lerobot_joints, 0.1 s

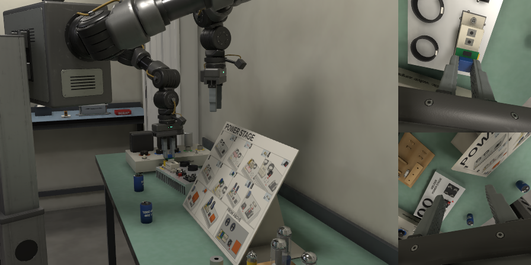R joints 118 39 -116 126 -72 13 48, 440 -267 313, 0 0 -100, -82 -58 0, 60. L joints 86 4 -115 92 -61 -4 -102, 467 30 98, -1 -6 -100, -99 17 0, 19. Torso joints 890. Base. Camera -441 -1248 490, 63 76 -19, 77 -64 -1
{"right_j1.pos": 118.4, "right_j2.pos": 39.4, "right_j3.pos": -115.9, "right_j4.pos": 125.7, "right_j5.pos": -71.6, "right_j6.pos": 13.3, "right_j7.pos": 48.2, "right_grip.pos": 54, "left_j1.pos": 86.0, "left_j2.pos": 3.6, "left_j3.pos": -115.5, "left_j4.pos": 92.2, "left_j5.pos": -60.8, "left_j6.pos": -4.3, "left_j7.pos": -101.8, "left_grip.pos": 17, "t1.pos": 889.7, "forward.pos": 0.0, "left.pos": 0.0, "turn_left.pos": 0.0}

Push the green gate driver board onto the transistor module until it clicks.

{"right_j1.pos": 118.3, "right_j2.pos": 39.5, "right_j3.pos": -116.0, "right_j4.pos": 125.6, "right_j5.pos": -71.6, "right_j6.pos": 13.2, "right_j7.pos": 48.1, "right_grip.pos": 54, "left_j1.pos": 85.9, "left_j2.pos": 3.7, "left_j3.pos": -115.5, "left_j4.pos": 92.0, "left_j5.pos": -60.5, "left_j6.pos": -4.3, "left_j7.pos": -102.1, "left_grip.pos": 0, "t1.pos": 889.8, "forward.pos": -0.2, "left.pos": 0.0, "turn_left.pos": 0.0}
